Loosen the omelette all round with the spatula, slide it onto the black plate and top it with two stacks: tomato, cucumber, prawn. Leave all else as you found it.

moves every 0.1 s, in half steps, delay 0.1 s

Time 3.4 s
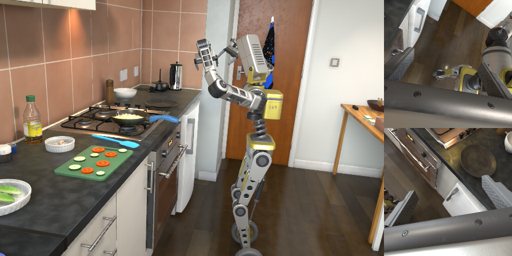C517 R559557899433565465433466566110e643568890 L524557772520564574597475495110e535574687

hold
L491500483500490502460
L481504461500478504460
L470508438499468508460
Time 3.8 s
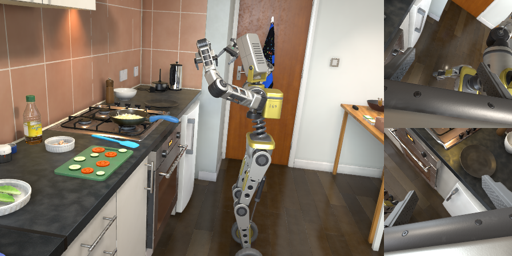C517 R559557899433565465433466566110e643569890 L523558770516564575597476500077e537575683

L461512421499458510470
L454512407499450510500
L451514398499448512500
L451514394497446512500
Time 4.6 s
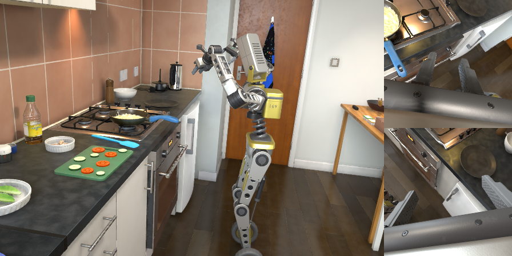C517 R559557899433565465433466566110e643568890 L503563728451562562574491567040e563584657

L453512389497446512500
L453512389497446512500
L453512389499444512500
L456514387499444512500
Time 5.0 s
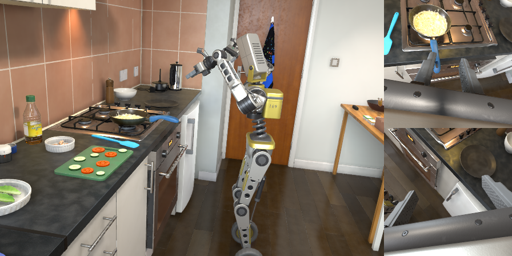C517 R559557899433565465433466566110e643568890 L493566704426557535541497591040e573588652

L457512389499446512500
L461512395497450510500
L466510404497454510500
L475508424499462508500
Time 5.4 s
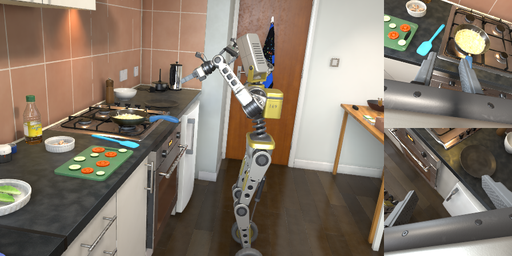C517 R559557899433565465433466566110e643568890 L485569680414550502503500600040e577590650

L482506447500472506500
L490502473500486504500
L497500492
hold
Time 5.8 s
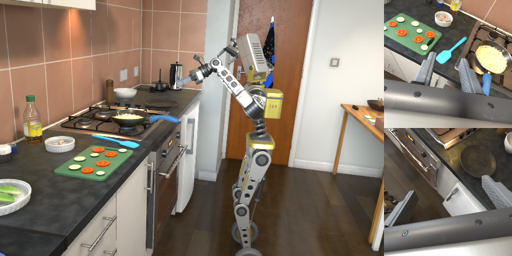C517 R559557899433565465433466566110e643568890 L482570670413547488486500599040e578591650

hold
hold
R496504502
R490512505496504498500
R481524509492506495500e489514513
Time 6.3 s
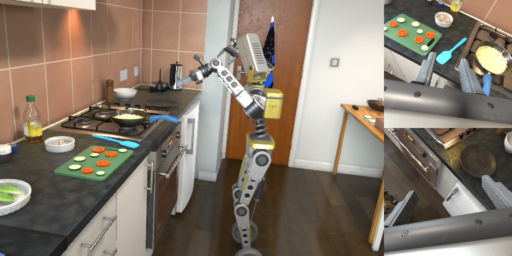C517 R559558899433565465433466566110e643569891 L482570670413547488486500599040e578591650

R473538512488508493500e482526523 Le504494500
R461550513485512489500e474530528
R449560513483516487500e470536530
R437570506483516487500e462542533
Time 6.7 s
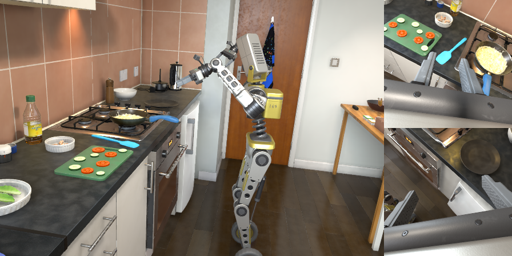C517 R552567902435566464436478574110e638575896 L482569670412547488486500599040e578590650

R426576497483516485500e452546535
R415580488483516483500e442546534
R406580474483516483500e430548533
R399576455485516485500e424548529
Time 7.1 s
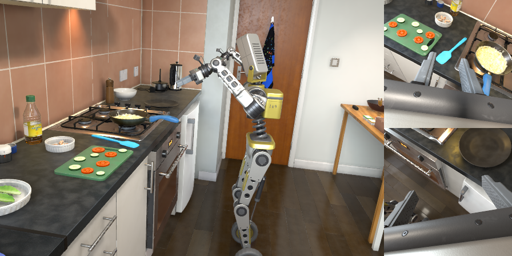C517 R535584900438569463444495583110e625586904 L482570670413547488486500599040e578590650

R394570435489514487500e416546524
R391560416493512489500e407540516
R392548401494510494500e399532507
R398538385496508498500e398524499 Le502498502
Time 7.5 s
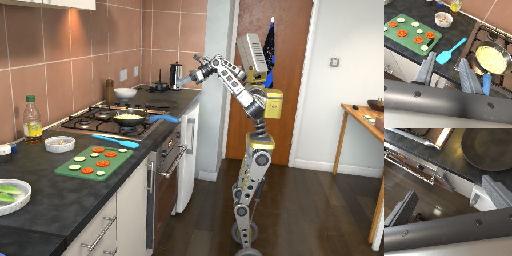C517 R512598884441572463453507588110e604594907 L482570670413547488486500599040e578590650

R407526369498506502500e396514491 Le504498500
R418512356499502508500e397506485
R432502349499500510500e401498475 Le502500500
R448494346497498512500e406490468
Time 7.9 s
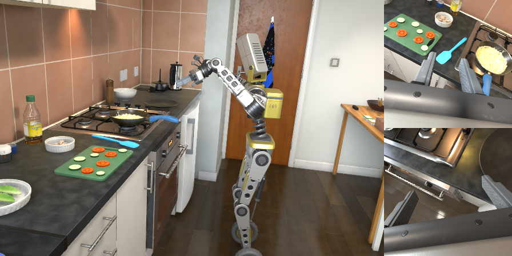C517 R492603855439570464455507589110e581596903 L482570670413547488486500599040e579590650

R464488347497496516500e412484462
R478486352497492516500e424482463
R493484361497490516500e433474459
R505486374495490514500e443474460
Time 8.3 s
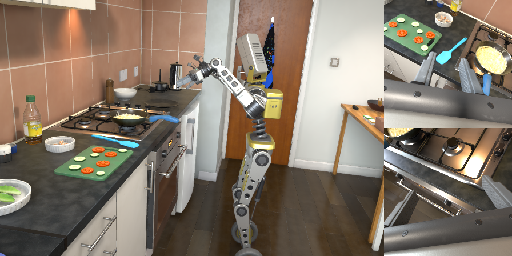C517 R486601822433563460451503587110e564591895 L482570670412547488486500599040e579590650

R512488389495488514500e452480463
R514492405497488512500e460480465
R515494423497490508500e468482470
R516496441498492506500e477488478
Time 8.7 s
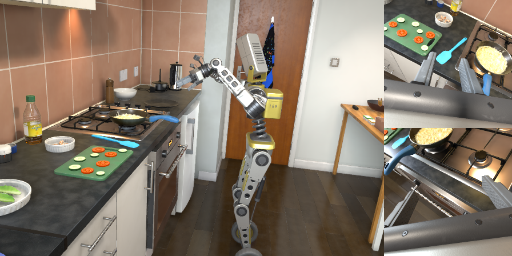C517 R488598799431556453444500583110e555587887 L482570670413547488486500599040e579590650

R513498461498496504500e485492485
R505498482498498502500e494494494
hold
R500500502
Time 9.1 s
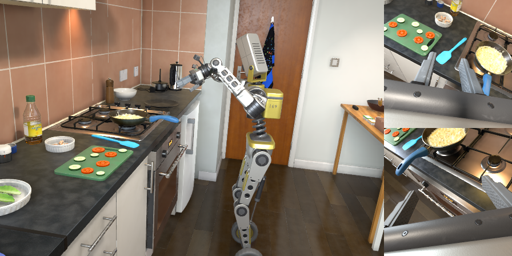C517 R490598791432553450441500581110e553585885 L482570670413547488486500599040e579590650

hold
R500500500
B500500501
B500500507
B500500516
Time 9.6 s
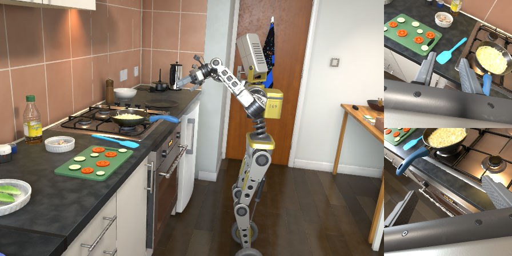C517 R490598791432553449440500580110e552586884 L482570669413547487485500599040e580590650

B500500526
R500500498 L502500498 B500500535
R500500498 L502500498 B500500543
R500500498 L502500498 B500500551
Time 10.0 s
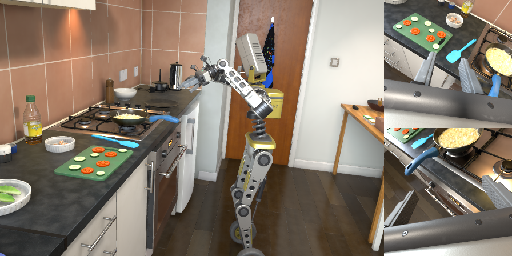C517 R489598778437553443433500574110e541586877 L494570657414547478475500597040e593590647

R500500498 B500500558
L500500498 B500500564
L500500498 B500500570
L502500498500498500500 B500500574
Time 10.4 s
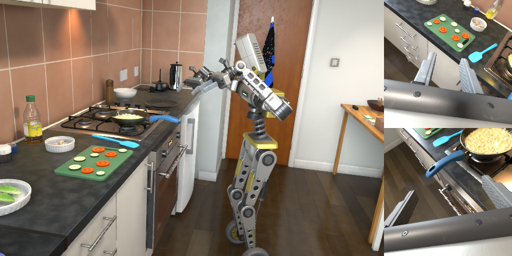C517 R491598754450553432420500560110e523586861 L519570636420547462457500590040e618590645

B500500577
B500500580
B500500581
B500500581
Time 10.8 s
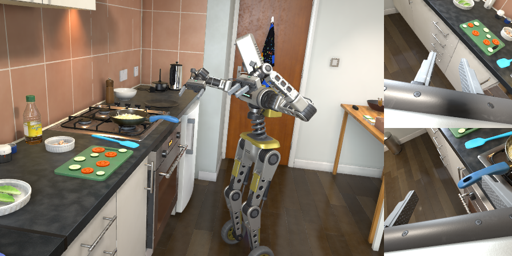C517 R500598725467553422408500539110e505585837 L556570617432547444436500577040e649590650

B500500579
B500500577
B500500574
B500500569
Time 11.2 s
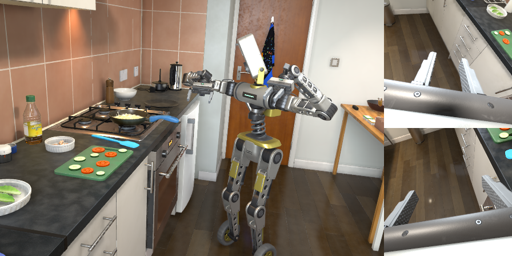C517 R515598700486553416401500516110e494585810 L595570608447547429420500560040e678590662

B500500563
L498500500 B500500557
B500500550
L498500500 B500500542
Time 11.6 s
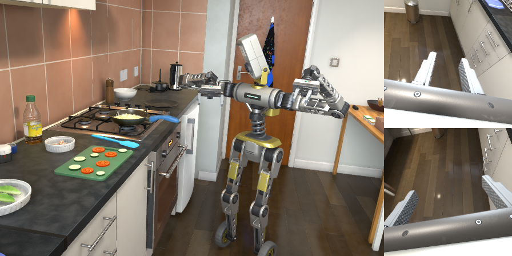C517 R530598684501553415400500498110e490585789 L625570607460547421411500545040e697590675

B500500534
L498500500 B500500525
R498500502 L498500500 B500500515
L496500500 B501500506
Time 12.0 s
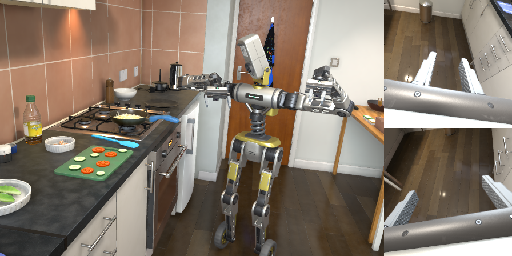C517 R538598678508553416400500490110e489585779 L638570609467547418407500538040e705590682

B505500501
B512500500
B522500500
B532500500
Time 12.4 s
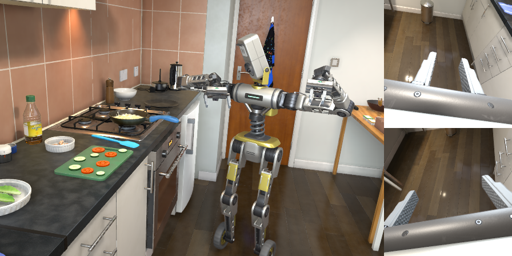C517 R536598674508553416400500490110e486586775 L635569605467547418407500537040e702590678

B540500500
B547500500
L500502500500502500500 B553500500
B559500500
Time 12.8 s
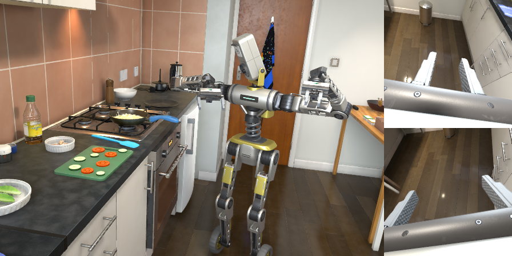C517 R524598658508553416400500490110e475586758 L624570589466547418407500538040e691590661

L498502498 B563500500
B567500500
B568500500
B569500500
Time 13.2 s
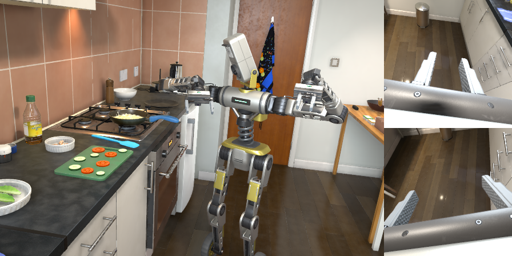C517 R508598634508553416400500490110e459586735 L607570565466547418408500538040e674590638

B568500500
B567500500
B563500500
B559500500
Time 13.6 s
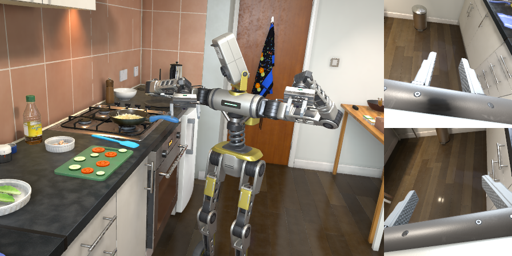C517 R491598609508553416400500490110e442586711 L591570540466547418408500538040e658590614

B553500500
B547500500
B540500500
L502498502 B532500500
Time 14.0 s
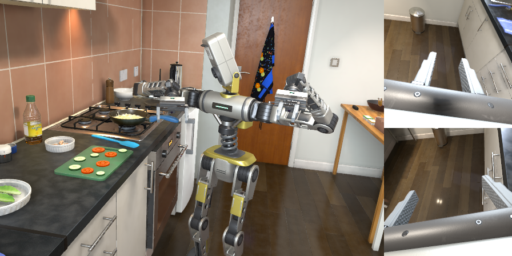C517 R479598592508553416400500490110e430586693 L579570523466547418408500538040e646590596

B523500500
B513500500
B505500500
B500500497
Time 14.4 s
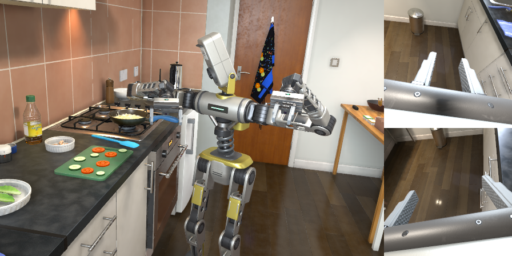C517 R475598586508553416400500490110e426586687 L575570517466547418408500538040e642590591

B499500490
B500500483
B501500477
R498500500 B501500470
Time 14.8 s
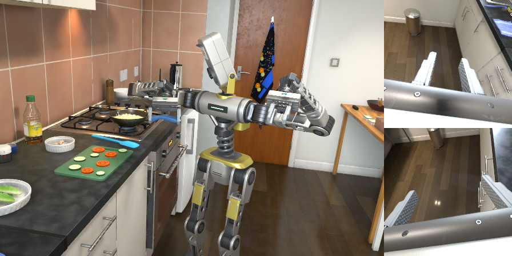C517 R471598590504553415400500495110e427586693 L568570517462547420409500542040e638590587

R498500502 L498500500 B500500464
B500500458
B500500452
L498500500 B500500447
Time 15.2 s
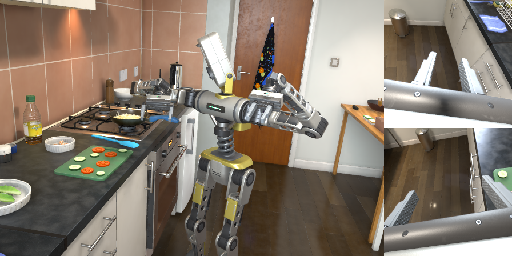C517 R459598601494553415400500507110e429586709 L546570516453547425415500553040e624590577

B500500442
B500500437
B500500432
B500500429
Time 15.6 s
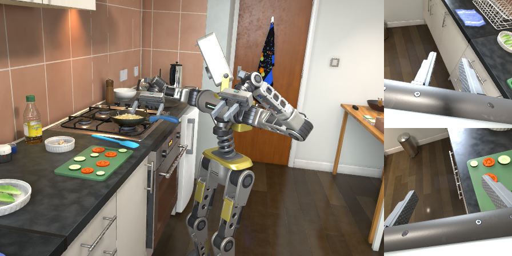C517 R445598620478553418403500526110e436586732 L514570520439547436427500568040e603590564

R500500502 B500500426
L498500500 B500500423
B500500420
B500500418
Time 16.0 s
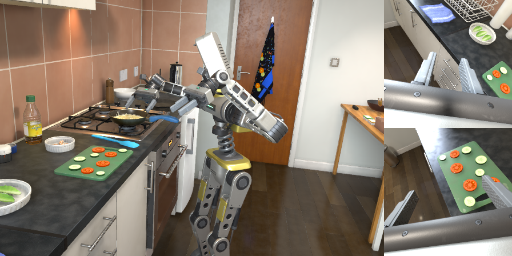C517 R433598647460553426412500548110e450586758 L476570533426547452445500584040e573590556

B500500417
B500500416
B500500416
B500500416
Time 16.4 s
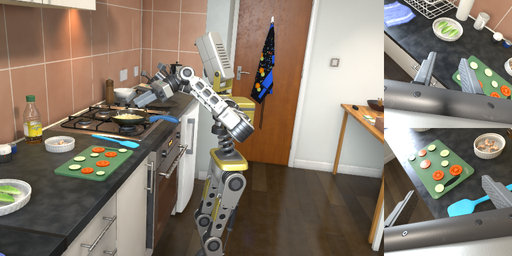C517 R427598678442553438427500568110e471586781 L440570557416547472468500595040e539590554

B500500416
B500500418
B500500420
B500500422
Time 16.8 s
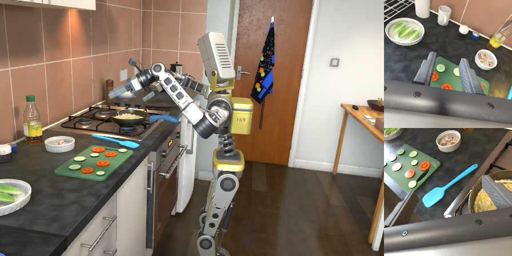C517 R429598709429553454446500584110e498586798 L412570588412547493492500600040e507590561

L502500500 B500500425
B500500428
B500500432
B500500436
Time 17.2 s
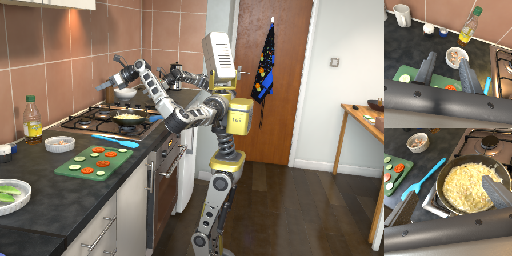C517 R437598735420553471466500594110e524586807 L394570621413547513515500599040e481590574

B500500441
B500500446
L500500498 B500500452
B500500457
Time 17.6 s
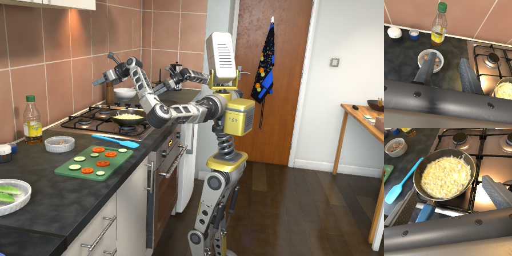C517 R447598753417553485482500598110e544586809 L386570648416547527531500595040e464590587

R498500498 L500500498 B500500463
B500500469
L500500498 B500500475
B500500482
